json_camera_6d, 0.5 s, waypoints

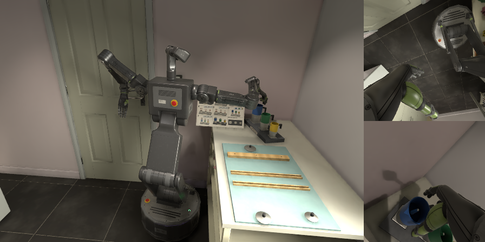R 630 -145 1744, -2 90 43, 96 -10 25, 94, tips 15 -8 124, 24 101 125, 6 102 125, -10 40 66, -21 39 60. L -441 -80 1631, 11 67 -73, 21 -74 -64, 96, tips 15 12 123, 21 -106 124, 4 -106 125, -13 -107 122, -28 -104 102. Base. Camera 785, 2 -91 -42
{"right": {"position": [0.630, -0.145, 1.744], "rotation": [-0.268, -0.421, 0.867, 0.963, -0.097, 0.251], "gripper": 0.094, "thumb": [0.015, -0.008, 0.124], "index": [0.024, 0.101, 0.125], "middle": [0.006, 0.102, 0.125], "ring": [-0.010, 0.040, 0.066], "little": [-0.021, 0.039, 0.060]}, "left": {"position": [-0.441, -0.080, 1.631], "rotation": [0.972, 0.078, 0.222, 0.206, -0.739, -0.642], "gripper": 0.096, "thumb": [0.015, 0.012, 0.123], "index": [0.021, -0.106, 0.124], "middle": [0.004, -0.106, 0.125], "ring": [-0.013, -0.107, 0.122], "little": [-0.028, -0.104, 0.102]}, "base": [0.000, 0.000, 0.000]}

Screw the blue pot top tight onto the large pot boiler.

{"right": {"position": [0.631, -0.147, 1.742], "rotation": [-0.821, -0.260, 0.508, 0.570, -0.341, 0.748], "gripper": 0.094, "thumb": [0.015, -0.007, 0.124], "index": [0.024, 0.101, 0.125], "middle": [0.006, 0.103, 0.125], "ring": [-0.010, 0.040, 0.066], "little": [-0.021, 0.039, 0.060]}, "left": {"position": [-0.441, -0.079, 1.631], "rotation": [0.972, 0.079, 0.223, 0.207, -0.738, -0.642], "gripper": 0.096, "thumb": [0.015, 0.012, 0.123], "index": [0.021, -0.106, 0.124], "middle": [0.004, -0.106, 0.125], "ring": [-0.013, -0.107, 0.122], "little": [-0.028, -0.104, 0.102]}, "base": [0.000, 0.000, 0.000]}
